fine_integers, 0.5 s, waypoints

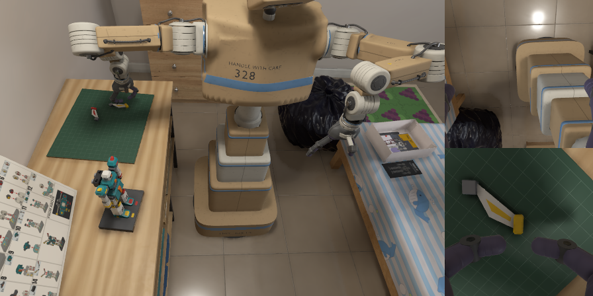R -107 -563 833, -17 -11 -98, -54 84 0, 22, tips 0 -20 130, 0 19 131. L 346 220 1026, 0 0 -100, 0 -100 0, 126, tips 0 75 146, 0 -74 147. Base. Camera 906 -231 1784, -61 9 -79, 6 100 7
-10717,-56337,83319,8337,-28242,892,2207,0,-1971,13032,0,1896,13074,34583,22036,102605,-31412,-17,43,12610,0,7455,14602,0,-7401,14657,0,0,0

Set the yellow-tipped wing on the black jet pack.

-11413,-56839,79513,8402,-28225,891,2177,0,-1968,13033,0,1864,13101,34540,21994,102631,-31420,-12,22,12610,0,7455,14602,0,-7401,14657,-91,0,0
